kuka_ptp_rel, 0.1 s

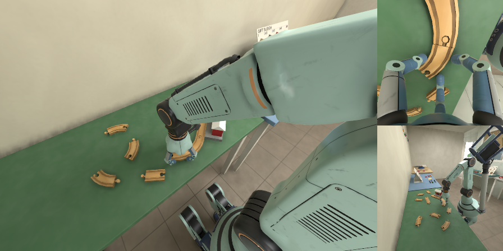R joints -8 -14 132 -3 47 -146, 304 36 23, 1 0 -100, -91 41 -1, 53, tips 0 -38 147, 30 17 146, -27 16 146. Torso joints 24. Base. Camera 84 163 504, 52 -40 -76, -61 -79 0

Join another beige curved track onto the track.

PTP_REL {A1 -0.93, A2 -1.91, A3 -0.40, A4 -0.35, A5 0.98, A6 1.52}
GRIP(66.8)
SET_thumb({thumb_x 0.0, thumb_y 1.9, thumb_z 0.0})
